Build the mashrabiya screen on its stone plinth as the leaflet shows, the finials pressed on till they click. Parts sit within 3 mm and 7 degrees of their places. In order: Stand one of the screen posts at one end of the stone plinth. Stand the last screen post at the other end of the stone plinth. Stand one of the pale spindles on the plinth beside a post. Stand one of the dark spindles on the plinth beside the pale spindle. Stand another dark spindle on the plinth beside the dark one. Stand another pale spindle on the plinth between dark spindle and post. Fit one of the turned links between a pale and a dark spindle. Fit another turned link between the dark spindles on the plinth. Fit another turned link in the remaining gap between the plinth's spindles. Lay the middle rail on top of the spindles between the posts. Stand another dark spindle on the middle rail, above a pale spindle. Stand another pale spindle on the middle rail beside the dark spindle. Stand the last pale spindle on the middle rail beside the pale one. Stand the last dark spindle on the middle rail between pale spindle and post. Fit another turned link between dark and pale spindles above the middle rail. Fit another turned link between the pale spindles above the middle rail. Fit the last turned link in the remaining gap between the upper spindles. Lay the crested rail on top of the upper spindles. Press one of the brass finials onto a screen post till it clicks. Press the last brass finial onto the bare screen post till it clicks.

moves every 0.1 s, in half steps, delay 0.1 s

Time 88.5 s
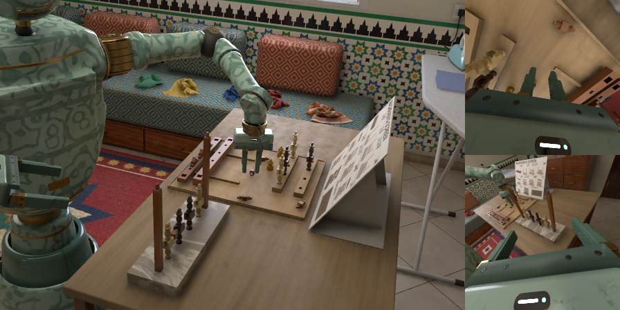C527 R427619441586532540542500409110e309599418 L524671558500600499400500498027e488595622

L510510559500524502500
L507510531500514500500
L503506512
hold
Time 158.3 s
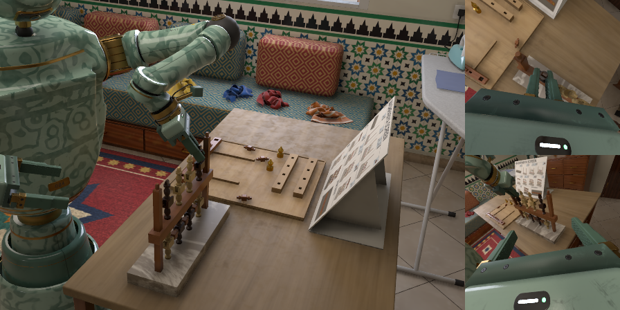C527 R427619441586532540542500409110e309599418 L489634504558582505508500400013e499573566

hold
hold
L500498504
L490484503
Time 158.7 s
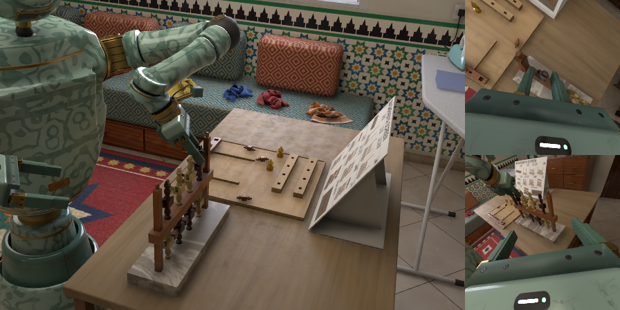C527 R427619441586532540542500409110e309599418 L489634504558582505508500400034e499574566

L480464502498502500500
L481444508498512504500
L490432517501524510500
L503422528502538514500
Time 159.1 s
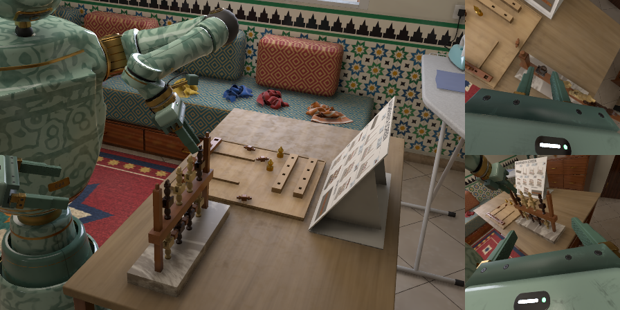C527 R427619441586532540542500409110e309599418 L485625504556583501502500400034e498570567

L514420535502548516500
L518436540504552518500
L521458544506554517500
L525478548506554515500
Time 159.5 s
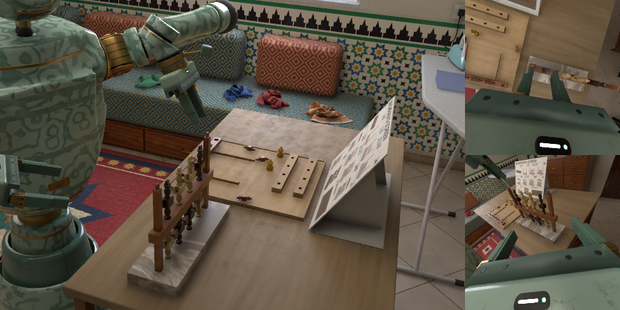C527 R427619441586532540542500409110e309599418 L487610511543589486468500405034e497568588

L528494551507554513500
L528506555509556511500
L528516557509556511500
L529522559511554511500
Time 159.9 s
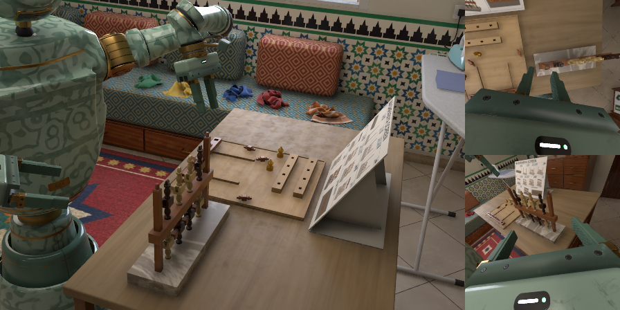C527 R427619441586532540542500409110e309599418 L492609521526594476433500425034e494576607

L529528561511554509500
L529534563513556507500
L529538565513556507500
L529544567513556505500
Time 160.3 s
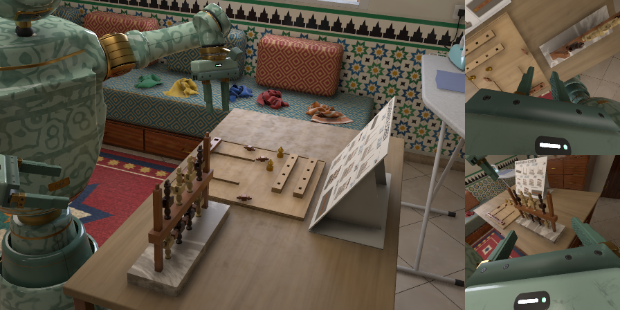C527 R427619441586532540542500409110e309599418 L498615532511597477410500457034e489585620

L530548569512556503500
L530552569514556500500
L530556569514556500500
L532560571514556498500
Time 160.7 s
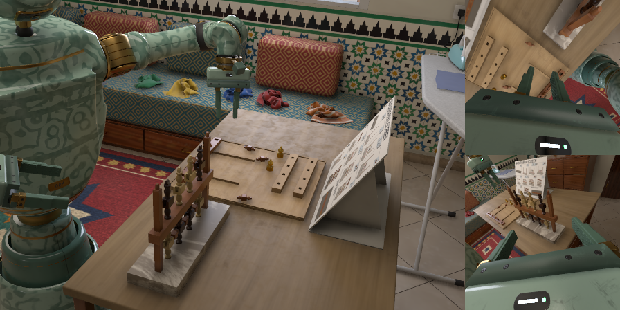C527 R427619441586532540542500409110e309599418 L503624544502598482400500490034e484592627

L532562573512556499500
L534562573512556497500
L536564573511556495500
L540566574511556495500
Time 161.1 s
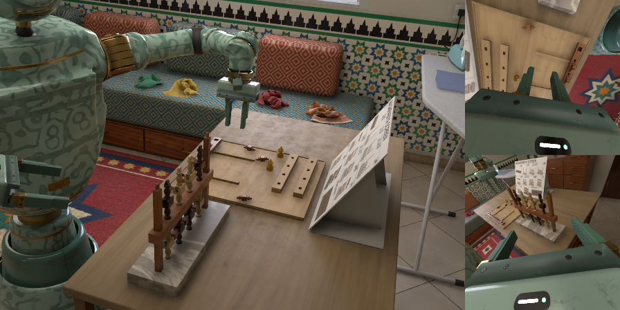C527 R427619441586532540542500409110e309599418 L510636558497600491405500530034e479597633

L542566576511556493500
L546566575511556491500e502506496
L548566575511556491500e500508498
L550566573509556489500
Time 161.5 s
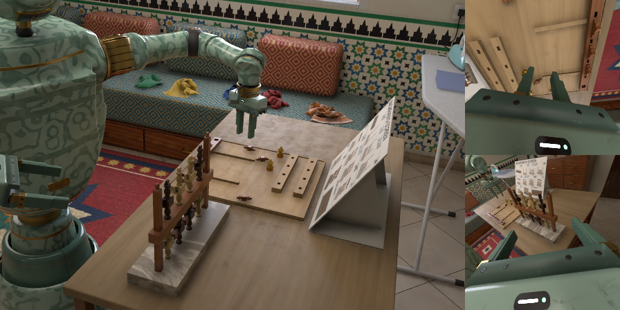C527 R427619441586532540542500409110e309600418 L519652575501600501427500569034e474600637

L552566573509556489500
L552568569507554487500
L553564561506552485500
L543552548505542487500
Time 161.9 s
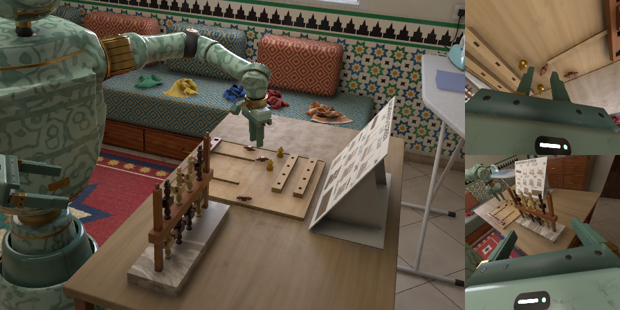C527 R427619441586532539542500409110e309599418 L530665590510599504459500591034e471602640

L532538533503530490500
L518522516499516494500e507504493
L509510507500506496500
hold
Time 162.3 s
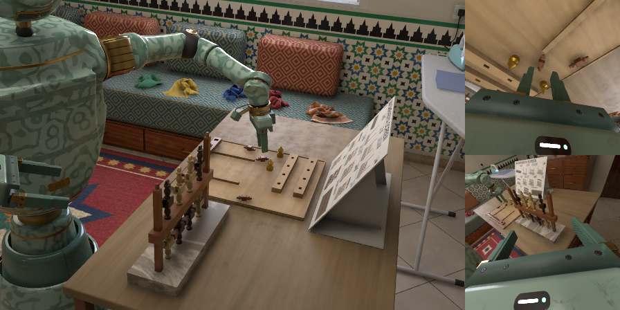C527 R427619441586532539542500409110e309599418 L535672596517599504477500597034e469603640

hold
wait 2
L502504500
L502504498
hold
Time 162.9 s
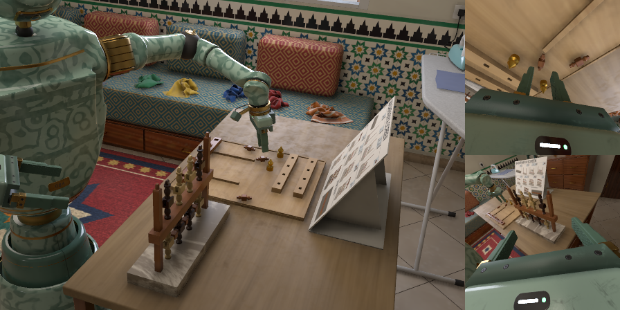C527 R427619441586532539542500409110e309599418 L535672596518598504477500597034e469604641

hold
hold
L502518502498502500493
L504532500e525480485
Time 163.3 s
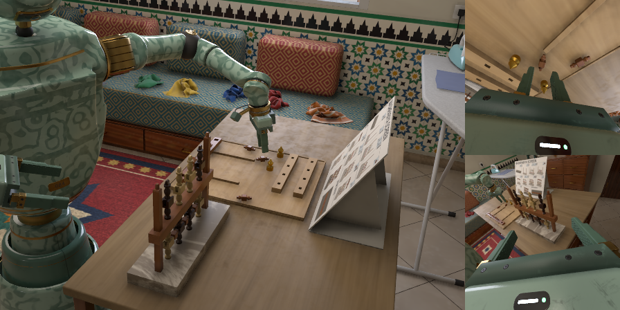C527 R427619441586532540542500409110e309599418 L535672595518598504477500597034e469604640

L504540500e528480481
L502540500
L502534502
L502530502
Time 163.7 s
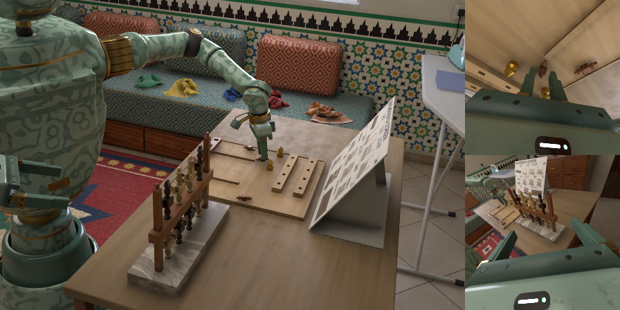C527 R427619441586532539542500409110e309599418 L535679595518598504477500597027e472601639

L502520502
hold
hold
hold
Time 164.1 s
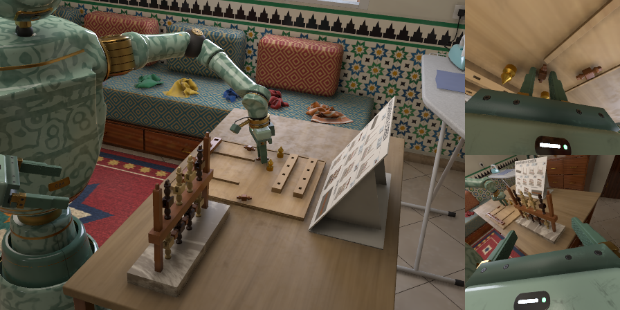C527 R427619441586532540542500409110e309599418 L536682595518598504477500597027e473601638

L502504502500500502473
hold
hold
hold
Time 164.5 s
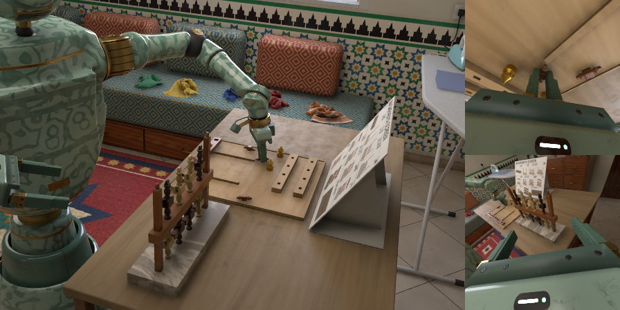C527 R427619441586532539542500409110e309599418 L536682595517598504477500597014e473601638

L502490502
L502466498498498500500
L496444486498488500500
L491428471500478502500
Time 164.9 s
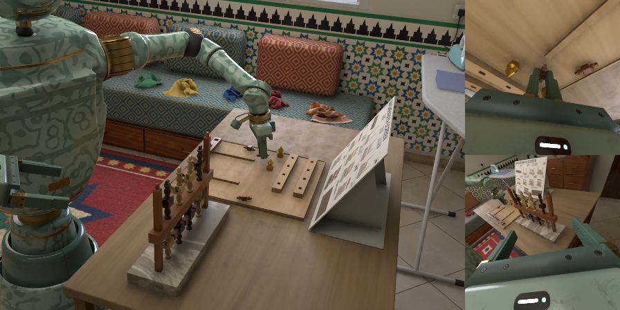C527 R427619441586532540542500409110e309599418 L535677594517598503476501597014e472601639

L486424449500472504500
L484430427498472504500
L483436413498476504500
L482440409499478506500
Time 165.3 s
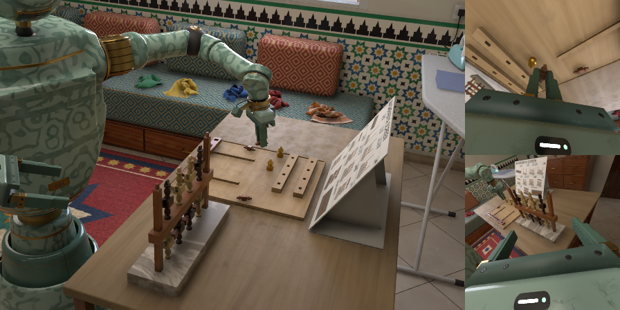C527 R427619441586532539542500409110e309599418 L532661582515599506458501591014e474599637

L480442408497480506500
L480444408496482504500
L480446408496482504500
L482446405496482504500
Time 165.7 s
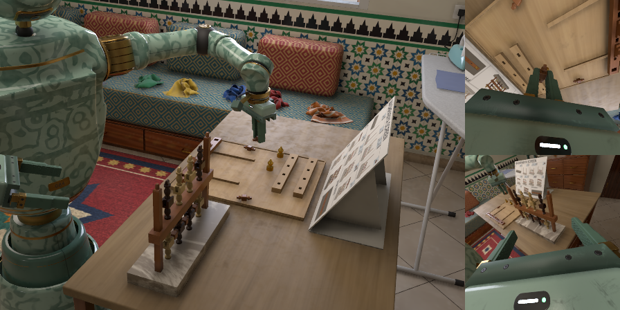C527 R427619441586532539542500409110e309599418 L528648562511599506446501584014e483595628

L481448403496482504500e563456399
L479450404496482504500e559448391
L479452404496482504500e550452386
L479456402494482505500
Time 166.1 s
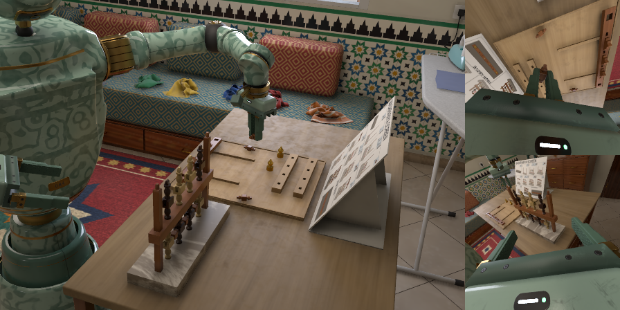C527 R427619441586532539542500409110e309599418 L523636542507600506435500576014e493589614

L479460400494480505500
L479464400496480502500
L479466398496480502500
L479472396496480502500
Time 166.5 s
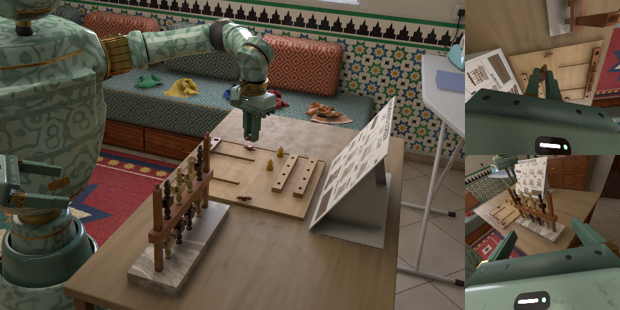C527 R427619441586532539542500409110e309599418 L519627520504600504425500566014e499583597

L475478396494480503500
L472482394494480501500
L467486397496480500500
L461490398496482500500
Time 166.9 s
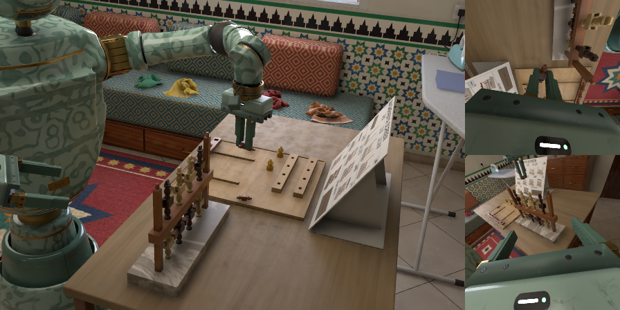C527 R427619441586532539542500409110e309599418 L513622497501600502416500554014e501579576

L455498400496484500500
L449506405498486500500
L438516414498486500500
L426528428498486498500
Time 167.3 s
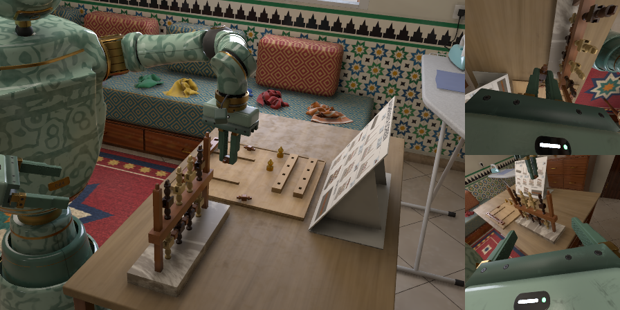C527 R427619441586532539542500409110e309599418 L503621476500600502410499543014e498578556

L420542450498488498500
L415552475498488500500
L425552494498488500500
L443544508500492500500
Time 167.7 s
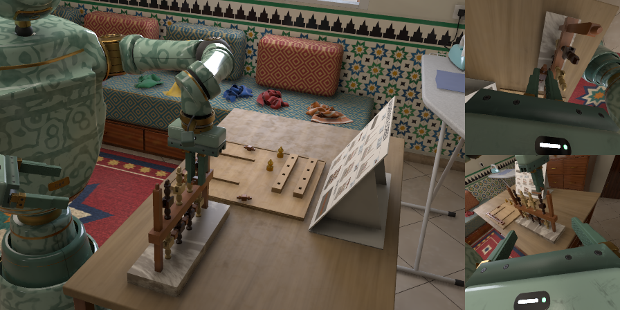C527 R427619441586532539542500409110e309599418 L488628466501600501407501536014e494582544

L465530510500496502500
L485514508
hold
hold
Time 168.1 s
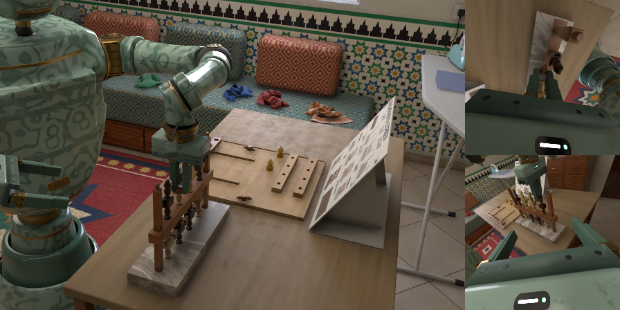C527 R427619441586532540542500409110e309599418 L480635467501600501405500532014e494587543

L501502506
hold
L499502508
L499500508
L499500508
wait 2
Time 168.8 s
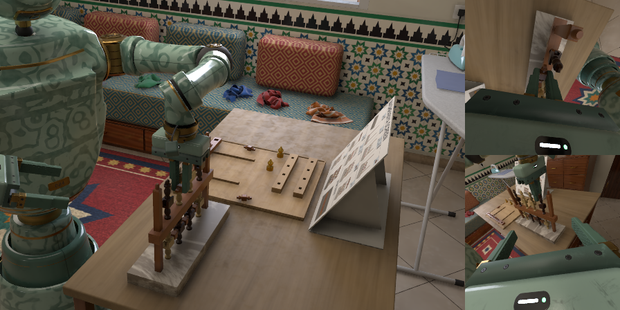C527 R427619441586532540542500409110e309599418 L480634467501600501405500532014e495586544

L487506507
L477508511500500498500
L477506511
L487504507
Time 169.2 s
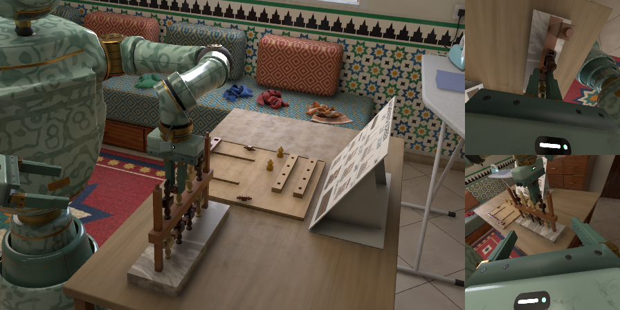C527 R427619441586532540542500409110e309599418 L477635468502600501405501532014e495587544

L494508505
L498512504
L501510508
L501508510502500500500
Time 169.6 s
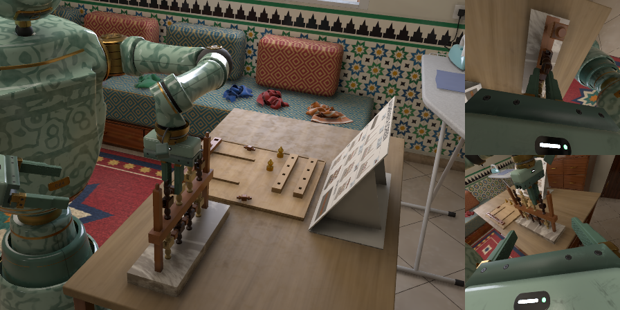C527 R427619441586532540542500409110e309599418 L475636468502600502405501532014e495588544

L503510510508500497500
L501514506516500496500
L498516504519500494500
L498514502519500494500
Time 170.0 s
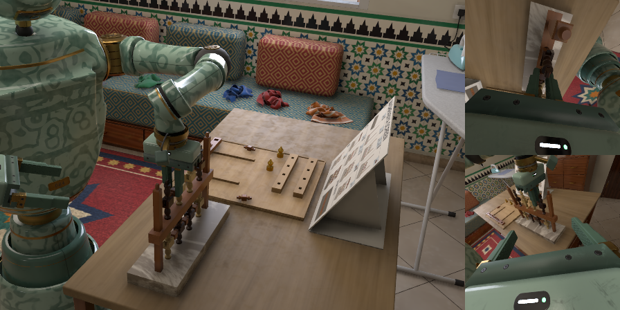C527 R427619441586532539542500409110e309599418 L476639469503600509405500532014e494587542

L500510504511500495500
hold
hold
hold
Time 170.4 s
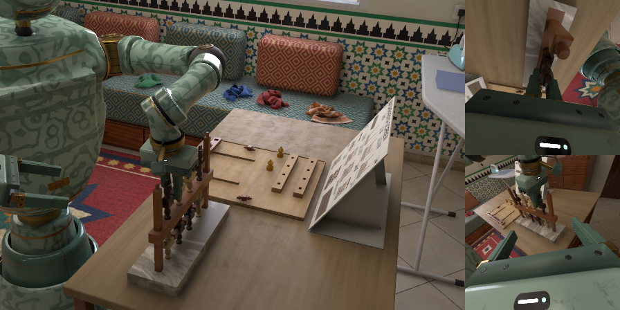C527 R427619441586532539542500409110e309599418 L476640468507598516405501532014e491585537

hold
L501504506500500500513
hold
hold
hold
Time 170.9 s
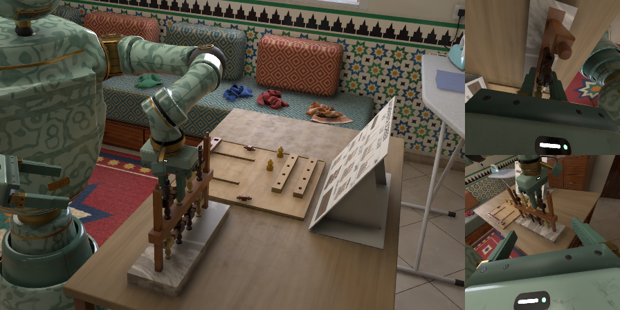C527 R427619441586532540542500409110e309599418 L476640468507598516405501532027e491585537

L499498506
L499480506
L500458504
L500436504500504500500e465462460
L503422506498510500500
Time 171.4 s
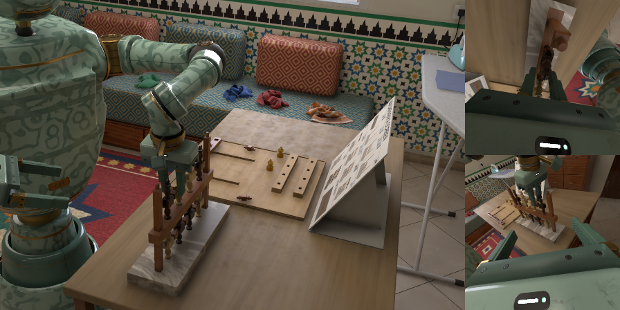C527 R427619441586532540542500409110e309599418 L476637469507598516405501532027e490582537

L507408507498516500500
L514402515498522500500
L529422541496534498500
L548456569496544498500
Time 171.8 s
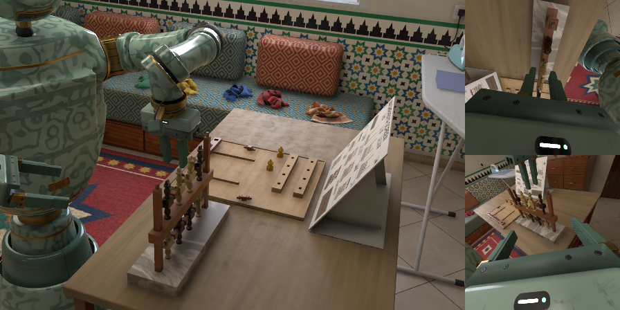C527 R427619441586532540542500409110e309599418 L477616469508599514409502542027e488570539

L562492588496546498500
L564518590496544498500
L562534590496542498500
L560542588496542500500e523528560
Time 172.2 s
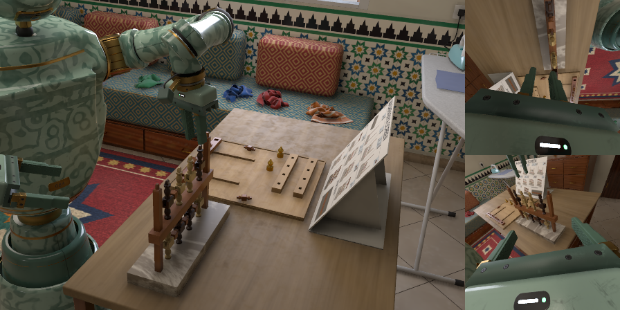C527 R427619441586532540542500409110e309599418 L488612484513599506427505568027e495567558

L558548588494540505500e520540558
L555554584493540507500e515540561
L551560583491540507500
L547562579493538507500
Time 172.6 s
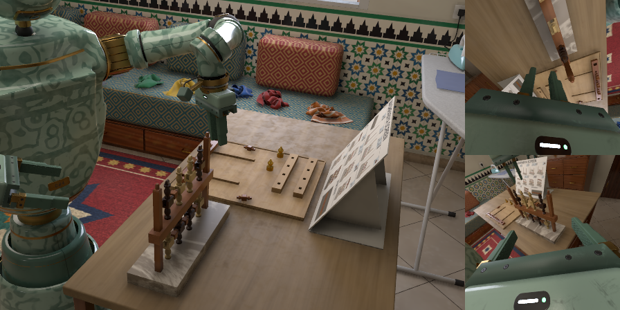C527 R427619441586532540542500409110e309599418 L500621501512599498450508586027e500576581

L545570578495538507500
L542576574496536504500
L538582568496534502500
L533588563496532502500
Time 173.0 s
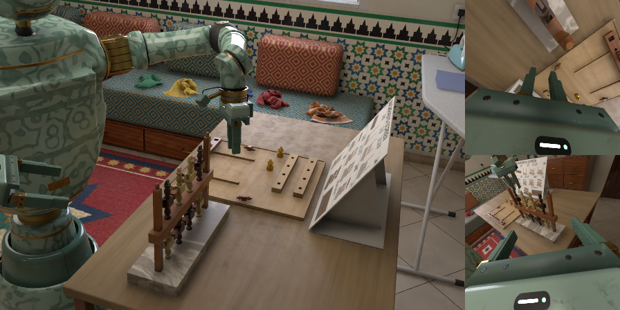C527 R427619441586532540542500409110e309599418 L510635517506599491475510596027e498586600

L528594557498526502500
L526598552498522502500
L521598544498518502500
L518592540498514502500
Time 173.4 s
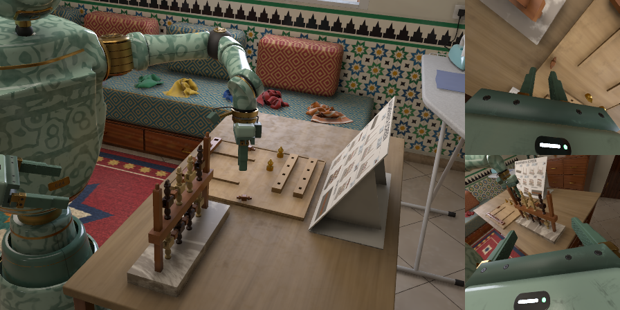C527 R427619441586532540542500409110e309599418 L516654528502599488494512599027e495593610

L513576531498508502500
L510556521498506502500
L505530511
hold
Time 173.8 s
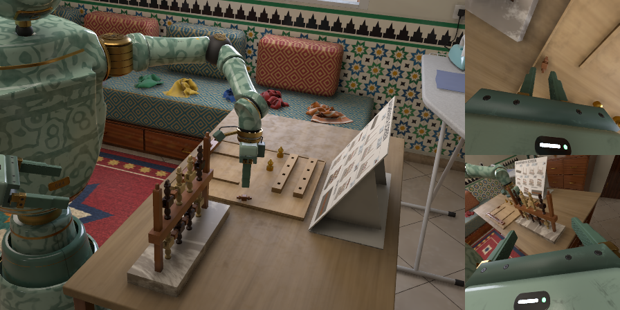C527 R427619441586532539542500409110e309599418 L519670534500599487502513599027e494598612

hold
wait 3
L502502500
hold
hold
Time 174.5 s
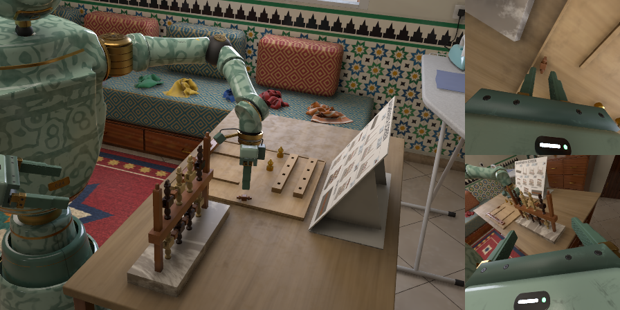C527 R427619441586532540542500409110e309599418 L519671534500599487502513599027e494598611

hold
L498518502
L498532500500500498500
L498540500
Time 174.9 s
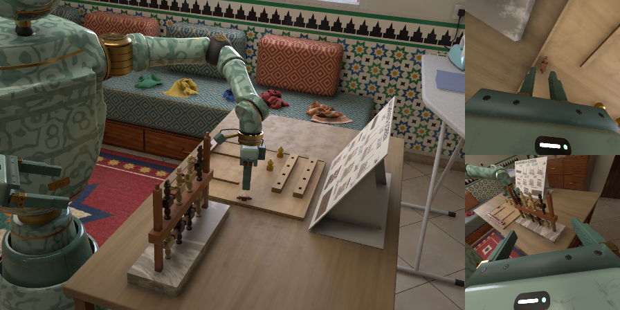C527 R427619441586532540542500409110e309599418 L520672534500599487502513599027e495598611

L500538500
L498534502
L498528504
L500518504
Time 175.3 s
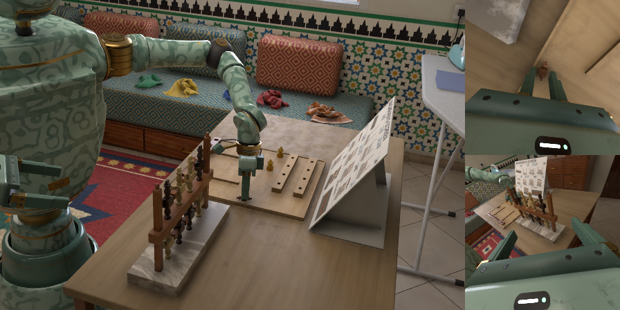C527 R427619441586532540542500409110e309599418 L519679533501599487502512599027e495601609

hold
hold
hold
L500502502500500500473
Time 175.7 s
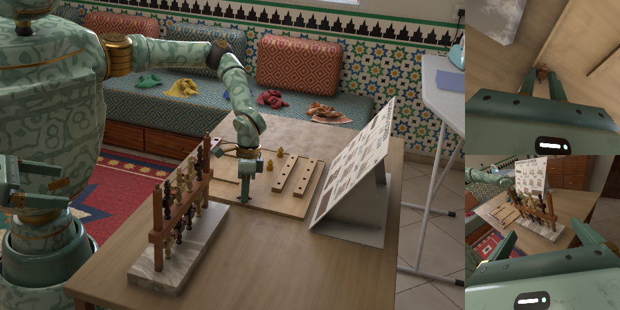C527 R427619441586532539542500409110e309599418 L519681534501599487502513599027e495601609

hold
hold
hold
L502492500500498500500
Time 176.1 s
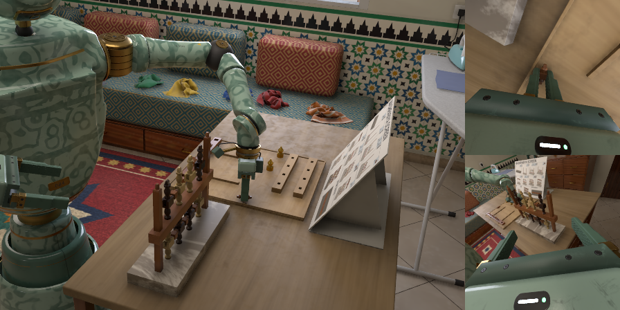C527 R427619441586532540542500409110e309599418 L519681534501599488502512599014e495601609

L504470498
L510450483500492500500
L520440462502484500500
L526438441502474500500e533474414
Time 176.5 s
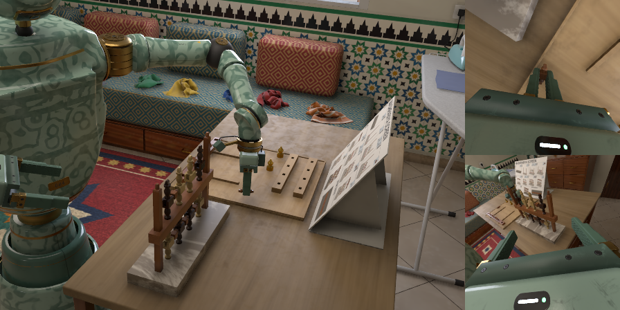C527 R427619441586532539542500409110e309599418 L521674531502599488498512599014e496600609

L524438427504466500500
L515438420504460498500
L501440417504454498500
L489444417504450498500
